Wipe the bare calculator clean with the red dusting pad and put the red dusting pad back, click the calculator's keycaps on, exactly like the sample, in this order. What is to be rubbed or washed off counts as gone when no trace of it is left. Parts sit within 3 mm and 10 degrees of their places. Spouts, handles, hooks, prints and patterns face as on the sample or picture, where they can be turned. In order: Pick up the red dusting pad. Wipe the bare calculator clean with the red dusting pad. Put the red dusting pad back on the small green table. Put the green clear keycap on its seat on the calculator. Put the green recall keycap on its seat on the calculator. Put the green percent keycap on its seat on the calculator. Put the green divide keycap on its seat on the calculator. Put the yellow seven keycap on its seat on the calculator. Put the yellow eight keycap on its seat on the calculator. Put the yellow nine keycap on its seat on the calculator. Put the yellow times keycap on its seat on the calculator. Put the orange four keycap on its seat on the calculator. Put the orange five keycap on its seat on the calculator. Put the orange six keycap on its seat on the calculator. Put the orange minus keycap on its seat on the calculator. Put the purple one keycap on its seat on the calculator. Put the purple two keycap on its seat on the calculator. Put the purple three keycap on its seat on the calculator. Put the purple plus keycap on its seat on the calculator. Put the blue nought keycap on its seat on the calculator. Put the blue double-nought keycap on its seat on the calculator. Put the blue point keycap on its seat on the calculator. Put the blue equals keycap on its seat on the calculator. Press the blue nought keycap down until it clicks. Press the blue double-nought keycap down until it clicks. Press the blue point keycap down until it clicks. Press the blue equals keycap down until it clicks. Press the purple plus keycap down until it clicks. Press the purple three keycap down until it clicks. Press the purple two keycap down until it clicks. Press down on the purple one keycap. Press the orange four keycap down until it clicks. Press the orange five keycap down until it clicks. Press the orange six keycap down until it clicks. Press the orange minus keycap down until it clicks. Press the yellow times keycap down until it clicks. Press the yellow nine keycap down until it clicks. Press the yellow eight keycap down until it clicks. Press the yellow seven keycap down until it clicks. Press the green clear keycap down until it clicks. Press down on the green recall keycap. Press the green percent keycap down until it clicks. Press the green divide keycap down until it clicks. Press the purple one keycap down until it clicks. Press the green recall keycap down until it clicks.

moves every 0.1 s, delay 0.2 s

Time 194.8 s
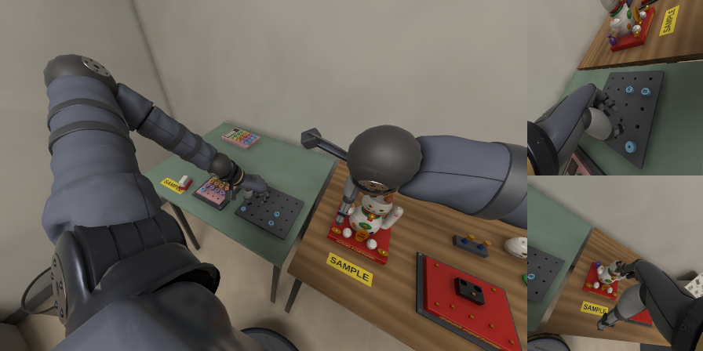C543 R549583317500600500567500574096t515488623i521606624m504606625r487607622l472604602e601530255 L500637357502600501403502475013t515473625i515434625m507457574r490460566l479461560e422533342

L521507492501501499500
L511510497
L504511499
L501510500
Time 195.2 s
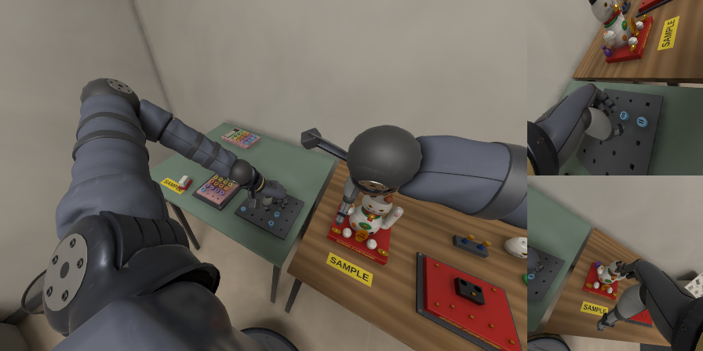C543 R549583317500600500567500574096t515488623i521606624m504606625r487607622l472604602e601530255 L512639353502600501403502476013t515473625i515434625m507457574r490460566l479461560e426542346

L500509500e505503503
Le504500502
hold
hold
